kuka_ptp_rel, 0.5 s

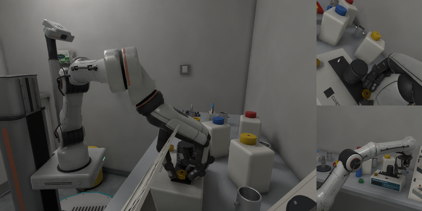R joints 53 29 60 7 84 -85, 565 -464 958, 0 0 -100, 100 5 0, 27, tips 21 42 176, 34 90 178, 8 91 178, -14 57 92, -30 56 83. Torso joints 293. Base. Camera 488 -845 1224, 4 97 -23, 100 -4 0

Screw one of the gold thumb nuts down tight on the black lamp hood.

PTP_REL {A1 -0.05, A2 -0.04, A3 0.02, A4 -0.06, A5 -0.06, A6 -0.13}
GRIP(18.6)
SET_thumb({thumb_x -0.1, thumb_y 1.1, thumb_z 0.2})
SET_index({index_x -0.9, index_y -6.9, index_z 0.1})
SET_middle({middle_x 0.0, middle_y -6.2, middle_z 0.0})
SET_ring({ring_x 0.0, ring_y -0.1, ring_z 1.6})
SET_little({little_x 0.5, little_y -1.0, little_z 1.3})
